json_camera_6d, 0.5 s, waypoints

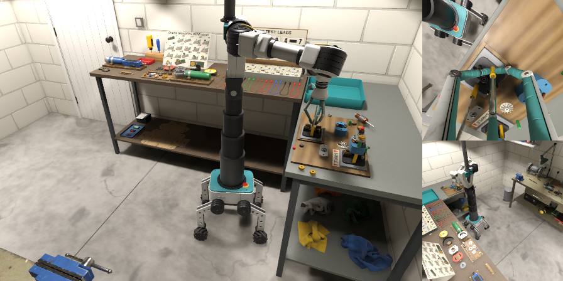R 557 -99 1504, 2 84 54, 98 9 -18, 8, tips 0 -11 198, 10 5 199, -9 5 199. Base. Camera 1658, -2 -84 -54
{"arm": {"position": [0.557, -0.099, 1.504], "rotation": [0.195, -0.535, 0.822, 0.981, 0.088, -0.175], "gripper": 0.008, "thumb": [0.000, -0.011, 0.198], "index": [0.010, 0.005, 0.199], "middle": [-0.009, 0.005, 0.199]}, "base": [0.000, 0.000, 0.000]}

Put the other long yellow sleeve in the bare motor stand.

{"arm": {"position": [0.557, -0.105, 1.500], "rotation": [0.195, -0.536, 0.821, 0.981, 0.088, -0.176], "gripper": 0.013, "thumb": [0.000, -0.013, 0.198], "index": [0.012, 0.007, 0.199], "middle": [-0.011, 0.007, 0.198]}, "base": [0.000, 0.000, 0.000]}
